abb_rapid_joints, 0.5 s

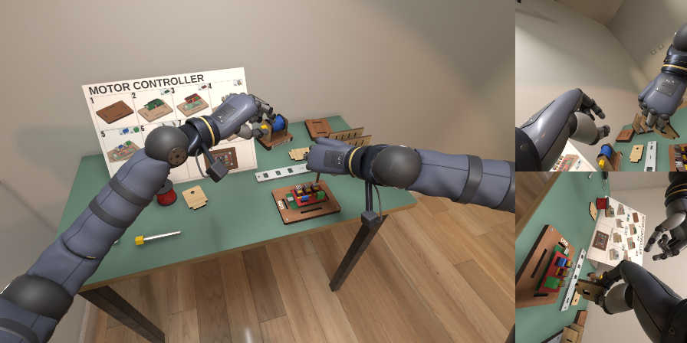R joints 67 77 -81 129 30 -38 -4, 529 -276 133, 69 -32 -65, 42 91 0, 1, tips 15 38 124, 24 53 126, 6 53 125, -10 43 56, -22 42 51. L joints 50 13 -48 99 56 -33 -5, 563 -146 242, 35 -68 -65, -29 57 -76, 5, tips 15 -32 124, 15 -62 126, 6 -44 74, -10 -40 66, -21 -39 60. Torso joints 646. Base. Head -14 46. Camera 128 -19 559, 68 -16 -71, -23 -97 0
T_ROB_R: MoveAbsJ [67.5,77.4,-81.4,129.1,30.2,-38.3,-4.3], vmax, fine, tool0;
T_ROB_R: g_MoveTo 0.8;
T_ROB_R: Set_thumb [15.0,37.6,124.1];
T_ROB_R: Set_index [24.0,53.4,125.7];
T_ROB_R: Set_middle [5.9,53.3,125.4];
T_ROB_R: Set_ring [-10.1,43.4,55.7];
T_ROB_R: Set_little [-21.9,41.9,51.0];
T_ROB_L: MoveAbsJ [49.8,13.0,-48.3,98.9,55.5,-32.9,-4.7], vmax, fine, tool0;
T_ROB_L: g_MoveTo 5.1;
T_ROB_L: Set_thumb [14.7,-32.5,124.5];
T_ROB_L: Set_index [15.4,-61.5,125.7];
T_ROB_L: Set_middle [6.4,-43.7,74.0];
T_ROB_L: Set_ring [-9.8,-40.3,66.3];
T_ROB_L: Set_little [-21.2,-39.4,60.0];
Set_torso [645.8];
Set_base [0.0,0.0,0.0];
Set_head [-13.5,45.6];

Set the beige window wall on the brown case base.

T_ROB_R: MoveAbsJ [71.5,74.9,-88.1,127.0,50.7,-24.5,-32.1], vmax, fine, tool0;
T_ROB_R: g_MoveTo 0.0;
T_ROB_R: Set_thumb [17.1,54.5,117.9];
T_ROB_R: Set_index [21.5,44.5,122.2];
T_ROB_R: Set_middle [5.3,44.4,121.2];
T_ROB_R: Set_ring [-10.2,43.7,55.5];
T_ROB_R: Set_little [-21.5,41.9,51.0];
T_ROB_L: g_MoveTo 5.5;
T_ROB_L: Set_thumb [14.6,-32.4,124.5];
T_ROB_L: Set_index [15.3,-61.3,125.6];
T_ROB_L: Set_middle [6.3,-42.9,73.9];
T_ROB_L: Set_ring [-9.8,-40.4,66.5];
T_ROB_L: Set_little [-21.0,-39.5,60.1];
